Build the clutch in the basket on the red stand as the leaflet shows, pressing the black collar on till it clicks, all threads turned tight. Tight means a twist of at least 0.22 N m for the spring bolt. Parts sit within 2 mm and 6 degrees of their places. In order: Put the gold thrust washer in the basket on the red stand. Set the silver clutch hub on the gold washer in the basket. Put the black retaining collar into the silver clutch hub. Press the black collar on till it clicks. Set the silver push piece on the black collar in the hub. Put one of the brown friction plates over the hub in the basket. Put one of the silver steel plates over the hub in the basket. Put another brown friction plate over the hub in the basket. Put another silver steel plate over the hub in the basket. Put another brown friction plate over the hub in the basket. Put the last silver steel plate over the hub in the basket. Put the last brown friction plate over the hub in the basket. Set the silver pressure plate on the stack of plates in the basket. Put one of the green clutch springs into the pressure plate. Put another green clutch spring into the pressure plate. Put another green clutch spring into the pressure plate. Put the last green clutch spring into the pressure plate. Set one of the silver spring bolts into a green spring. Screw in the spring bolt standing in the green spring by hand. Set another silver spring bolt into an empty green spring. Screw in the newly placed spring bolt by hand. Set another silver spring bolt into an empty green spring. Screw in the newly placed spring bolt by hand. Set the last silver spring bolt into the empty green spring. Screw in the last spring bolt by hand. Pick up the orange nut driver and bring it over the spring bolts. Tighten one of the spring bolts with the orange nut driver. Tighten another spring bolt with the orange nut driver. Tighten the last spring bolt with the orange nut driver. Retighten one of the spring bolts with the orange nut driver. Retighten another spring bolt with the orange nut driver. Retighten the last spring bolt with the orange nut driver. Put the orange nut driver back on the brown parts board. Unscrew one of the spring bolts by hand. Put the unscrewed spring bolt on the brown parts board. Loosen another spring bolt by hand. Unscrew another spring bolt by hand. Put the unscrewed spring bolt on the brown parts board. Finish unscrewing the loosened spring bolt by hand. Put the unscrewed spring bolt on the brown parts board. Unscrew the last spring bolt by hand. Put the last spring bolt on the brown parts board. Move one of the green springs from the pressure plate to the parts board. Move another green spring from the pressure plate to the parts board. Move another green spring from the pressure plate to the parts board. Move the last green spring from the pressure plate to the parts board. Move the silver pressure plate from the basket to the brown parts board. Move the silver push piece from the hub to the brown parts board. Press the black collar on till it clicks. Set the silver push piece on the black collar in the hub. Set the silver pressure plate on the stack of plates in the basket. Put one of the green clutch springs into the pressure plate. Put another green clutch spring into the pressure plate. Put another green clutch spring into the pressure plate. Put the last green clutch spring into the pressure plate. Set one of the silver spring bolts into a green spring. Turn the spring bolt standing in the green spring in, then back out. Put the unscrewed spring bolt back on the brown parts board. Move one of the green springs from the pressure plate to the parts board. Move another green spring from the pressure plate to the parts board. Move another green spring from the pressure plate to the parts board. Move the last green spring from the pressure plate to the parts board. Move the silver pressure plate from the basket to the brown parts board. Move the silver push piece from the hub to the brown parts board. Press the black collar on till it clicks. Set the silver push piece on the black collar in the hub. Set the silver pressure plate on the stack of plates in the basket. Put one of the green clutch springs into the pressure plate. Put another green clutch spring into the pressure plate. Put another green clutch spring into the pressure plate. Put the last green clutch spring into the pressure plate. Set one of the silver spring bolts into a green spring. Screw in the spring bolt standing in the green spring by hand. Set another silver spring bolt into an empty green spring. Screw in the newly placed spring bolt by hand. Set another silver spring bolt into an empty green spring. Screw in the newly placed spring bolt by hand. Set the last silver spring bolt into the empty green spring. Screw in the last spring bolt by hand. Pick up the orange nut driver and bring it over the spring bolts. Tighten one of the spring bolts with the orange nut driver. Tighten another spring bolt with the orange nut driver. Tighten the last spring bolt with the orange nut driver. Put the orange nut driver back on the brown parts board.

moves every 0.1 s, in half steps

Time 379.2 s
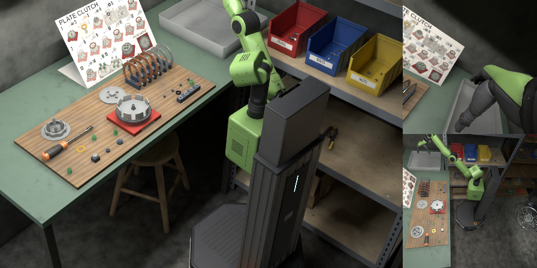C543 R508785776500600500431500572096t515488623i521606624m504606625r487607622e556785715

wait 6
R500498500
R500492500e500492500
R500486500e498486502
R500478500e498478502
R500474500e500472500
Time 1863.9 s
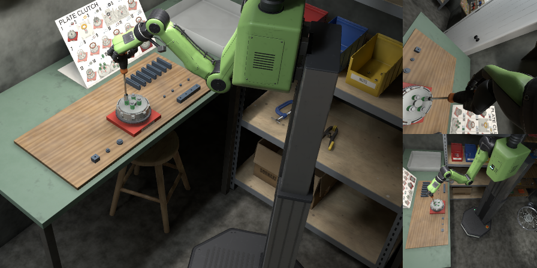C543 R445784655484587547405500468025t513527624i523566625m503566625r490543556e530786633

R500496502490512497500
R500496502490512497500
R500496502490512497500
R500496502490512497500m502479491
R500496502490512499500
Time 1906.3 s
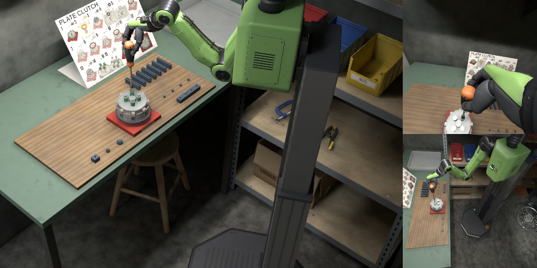C543 R451778660468592478443500582023t515526625i524565626m506563625r489543556e534784647

hold
R500500496498500500500
hold
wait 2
R500498498498502502500
R500498498496502502500
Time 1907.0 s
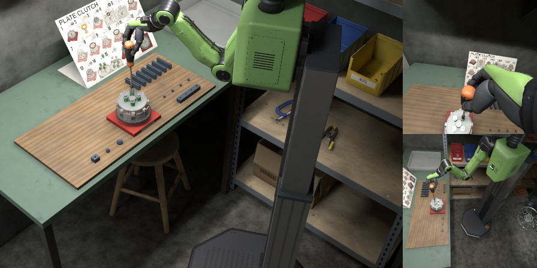C543 R451778660467592478444500583023t515526625i524565626m506563625r489543556e535785647

R500500498496504504500
R500500498494506504500t505520494i499491497
R500500500494506504500
R500500500496504504500
R500500498496504506500
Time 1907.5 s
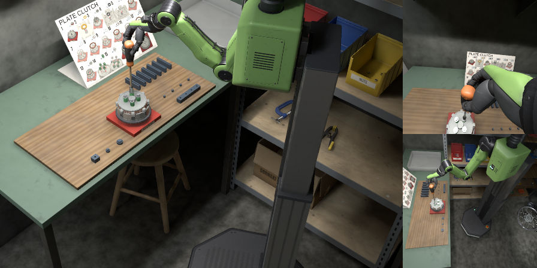C543 R451778660463590477447500585023t515526625i524565626m506563625r489543556e537785648

R502500498494504506500
R502500498494506506500
R502500500494504506500
R500500500496504504500
R500500500496504504500
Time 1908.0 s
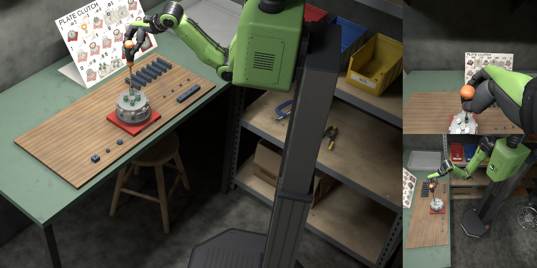C543 R451778661457587476451500587023t515526625i524565625m506564625r489543556e539786648

hold
hold
R500498496
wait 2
R500498498500498498500
R500498498502498496500
